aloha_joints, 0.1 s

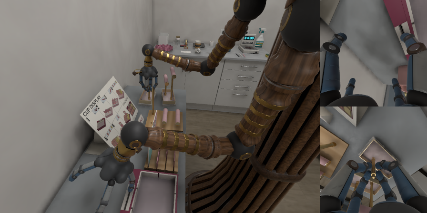R joints 76 30 -74 104 31 -109 102, 582 -429 119, 0 0 -100, -8 -100 0, 21, tips 0 -20 179, 20 0 179, 0 21 179, -20 0 179. L joints 78 -10 -60 120 -4 -87 -7, 604 338 118, 46 8 -88, -86 -22 -47, 195, tips 0 110 179, 110 0 179, 0 -110 179, -110 0 179. Torso joints 542. Base. Camera 352 667 719, 11 -82 -56, -99 -14 2
[1.360, -0.180, -1.054, 2.090, -0.073, -1.511, -0.124, 1.00, 0.000, 0.110, 0.179, 0.110, 0.000, 0.179, 0.000, -0.110, 0.179, -0.110, 0.000, 0.179, 1.319, 0.529, -1.295, 1.808, 0.535, -1.908, 1.781, 0.11, 0.000, -0.020, 0.179, 0.020, 0.000, 0.179, 0.000, 0.021, 0.179, -0.020, 0.000, 0.179, 0.542, 0.000, 0.000, 0.000]

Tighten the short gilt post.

[1.360, -0.180, -1.054, 2.090, -0.074, -1.510, -0.125, 1.00, 0.000, 0.110, 0.179, 0.110, 0.000, 0.179, 0.000, -0.110, 0.179, -0.110, 0.000, 0.179, 1.356, 0.617, -1.401, 1.807, 0.633, -1.855, 1.409, 0.11, 0.000, -0.020, 0.179, 0.020, 0.000, 0.179, 0.000, 0.021, 0.179, -0.020, 0.000, 0.179, 0.542, 0.000, 0.000, 0.000]
